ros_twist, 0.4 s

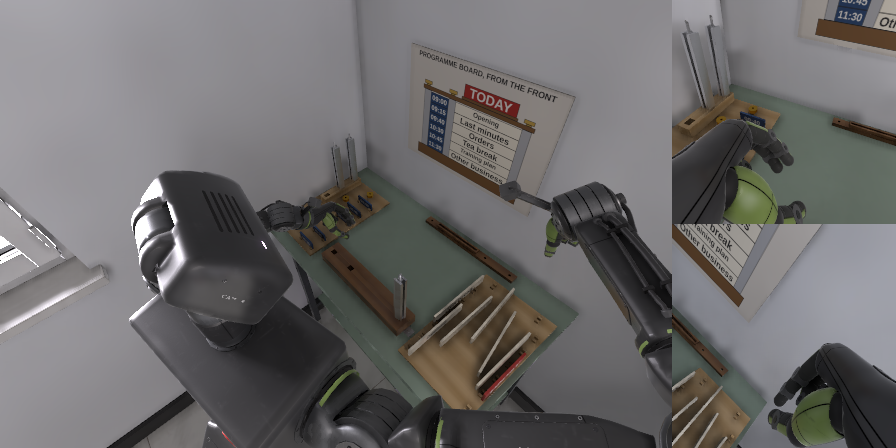R 518 -285 365, -1 0 -100, 100 0 -1, 0, tips 15 37 124, 16 56 126, 6 44 74, -10 40 66, -22 39 60. L 476 204 151, 27 -60 -76, -90 -43 1, 38, tips 15 -21 124, 24 -73 125, 7 -73 125, -10 -40 66, -21 -39 60. Base. Camera -25 -291 939, 46 50 -73, 63 -76 -12

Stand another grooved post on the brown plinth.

right_twist: {linear: {x: 0.000, y: 0.000, z: 0.000}, angular: {x: 0.00, y: 0.00, z: 0.00}}
right_gripper: {position: 0.001}
right_thumb: {thumb_x: 0.000, thumb_y: 0.000, thumb_z: 0.000}
right_index: {index_x: 0.000, index_y: 0.000, index_z: 0.000}
right_middle: {middle_x: 0.000, middle_y: 0.000, middle_z: 0.000}
right_ring: {ring_x: 0.000, ring_y: 0.000, ring_z: 0.000}
right_little: {little_x: 0.000, little_y: 0.000, little_z: 0.000}
left_twist: {linear: {x: 0.124, y: 0.250, z: 0.025}, angular: {x: 0.01, y: 0.00, z: 1.04}}
left_gripper: {position: 0.038}
left_thumb: {thumb_x: 0.000, thumb_y: 0.000, thumb_z: 0.000}
left_index: {index_x: 0.000, index_y: 0.000, index_z: 0.000}
left_middle: {middle_x: 0.000, middle_y: 0.000, middle_z: 0.000}
left_ring: {ring_x: 0.000, ring_y: 0.000, ring_z: 0.000}
left_little: {little_x: 0.000, little_y: 0.000, little_z: 0.000}
cmd_vel: {linear: {x: 0.000, y: 0.000}, angular: {z: 0.000}}
